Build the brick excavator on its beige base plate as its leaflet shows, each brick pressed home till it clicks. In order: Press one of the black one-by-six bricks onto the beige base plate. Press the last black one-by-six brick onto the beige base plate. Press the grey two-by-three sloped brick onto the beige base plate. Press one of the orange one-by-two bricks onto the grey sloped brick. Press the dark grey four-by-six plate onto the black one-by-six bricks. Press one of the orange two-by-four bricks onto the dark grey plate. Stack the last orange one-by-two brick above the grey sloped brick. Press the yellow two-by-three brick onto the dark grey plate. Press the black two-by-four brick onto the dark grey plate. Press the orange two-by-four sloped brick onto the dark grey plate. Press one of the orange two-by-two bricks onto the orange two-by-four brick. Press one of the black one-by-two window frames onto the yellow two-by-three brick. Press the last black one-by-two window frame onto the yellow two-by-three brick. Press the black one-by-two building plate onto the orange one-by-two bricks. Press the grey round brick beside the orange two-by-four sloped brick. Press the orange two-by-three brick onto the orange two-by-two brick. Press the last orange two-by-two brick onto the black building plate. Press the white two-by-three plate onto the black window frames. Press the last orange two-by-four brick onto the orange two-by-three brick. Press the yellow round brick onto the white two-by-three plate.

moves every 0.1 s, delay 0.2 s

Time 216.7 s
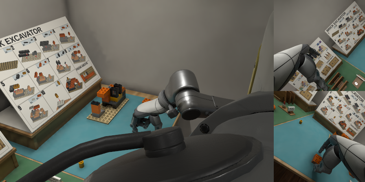C530 R507639412500600500408500538026t514521634i516580635m507547580r489544571e617608396 L415553350500600500577500437104t509510633i525388635m506387635r489387631e414552262

Rt500503500i500496500
Rt500503500i500496500
Rt501504500i500496500
Ri500496500
Rt501504500i500496500
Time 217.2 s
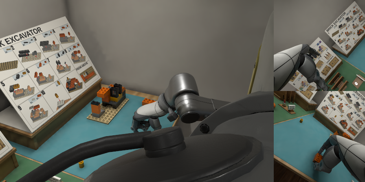C530 R507640412500600500408500538019t514525634i516574635m507547580r489544571e617608396 L415553350500600500577500437104t509510633i525388635m506387635r489387631e414552262

Ri500496500
Rt499500500i500499500
Rt501513497i502486496m500500498r500500499
Rt502527491i504473490m500500496r500500497
Rt504537485i506465484
Rt504536486i506467485m500500497r500500497
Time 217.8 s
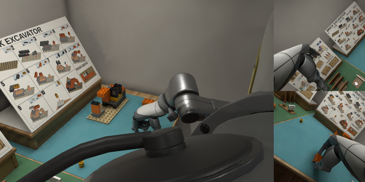C530 R507640412500600500408500538014t515528634i516570635m507547578r489544570e617608396 L415553350500600500577500437104t509510633i525388635m506387635r489387631e414552262

Rt504536486i507465485m500500497r500500497
Rt504535486i506465484m500500497r500500497
Rt504535486m500500497r500500497
Rt504536485m500500497r500501497
Rt504536485m500500497r500501497
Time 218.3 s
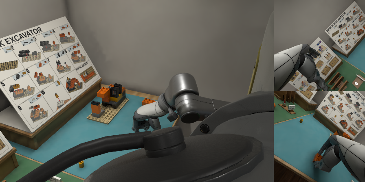C530 R507640412500600500408500538013t515529634i516570635m507547573r489544565e617608396 L415553350500600500577500437104t509510633i525388635m506387635r489387631e414552262

R500493499t504536485m500500497
R500486500t504536486m500500497r500501498
R497478502t504535486m500501498
R492473506t504536485r500501499
R483469513t504536485m500501499r499501499
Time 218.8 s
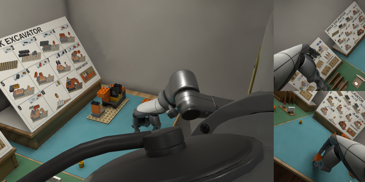C530 R507635412500600500408500538013t515529634i516570635m507548568r489545561e615607398 L416553350500600500577500437104t509510633i525388635m506387635r489387631e414552262

R474469521500501500500t504536485
R467474526t504536485
R464479528501501500500t504536485
R463483529t503536485
R463487529500501501500t503536485
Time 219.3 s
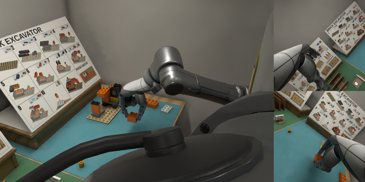C530 R492621424500600500408500539014t515530634i516570635m507549568r488546560e598602411 L415553350500600500577500437104t509510633i525388635m506387635r489387631e414552262

R462490530t503536485
R461493530501501501500t503536485
R461496531t503536485
R462498529501501501500t503536485
R468501525t503536485
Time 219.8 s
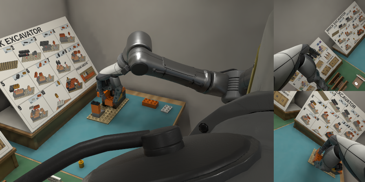C530 R471617441500600500409500541014t515530634i516570635m507549568r488546560e577595419 L415553350500600500577500437104t509510633i525388635m506387635r489387631e414552262

R476505519501501502500t503536486
R488508510t503535486
R498509503t503536485
Rt503536485
R501503499t503536485
